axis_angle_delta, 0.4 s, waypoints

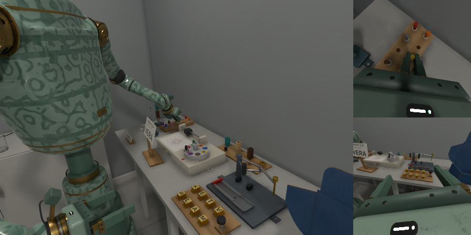R 298 -256 175, 65 76 -8, 75 -61 25, 110. L 288 602 58, 27 57 -78, 90 -44 0, 10. Base. Camera 543 -630 543, -19 92 -35, 98 18 -8

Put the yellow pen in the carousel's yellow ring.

right position: 0.0 0.0 0.0
left position: 1.1 -2.5 8.1; rotation: 0.52 0.36 -0.78 0.4; gripper: 0.0
base: 0.0 0.0 0.0
